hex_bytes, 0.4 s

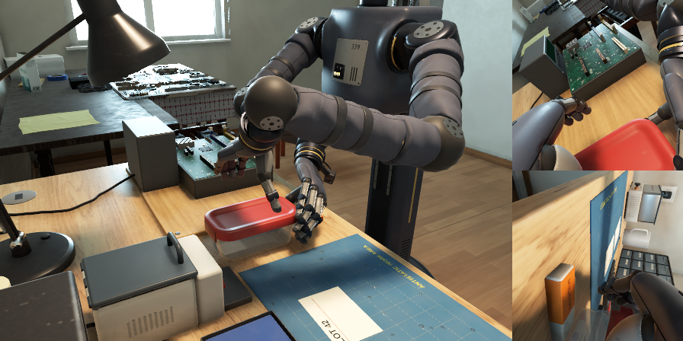R 51 393 680, -69 57 -44, 52 -3 -85, 96, tips 15 -12 123, 21 106 124, 4 106 125, -13 107 122, -28 104 102. L -5 311 653, 7 99 9, 47 5 -88, 96, tips 15 26 115, 21 -120 115, 4 -120 117, -13 -121 113, -28 -116 93. Camera 408, 0 38 92, 100 1 0

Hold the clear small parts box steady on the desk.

7AF7F28AD800800800000800800800800800800800800800800800800800800800800800800800800800000800800800800800800800800800800800800800800800
